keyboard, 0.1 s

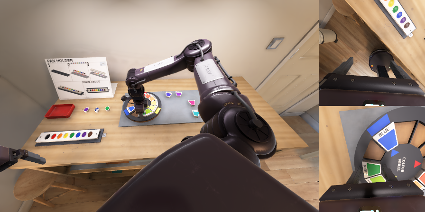R -116 584 420, 0 100 0, -7 0 100, 61. L -446 401 46, 0 100 0, 72 0 69, 110. Base. Head -44 50. Camera 628, 0 77 64, 100 0 0

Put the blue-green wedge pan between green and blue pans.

R> r3
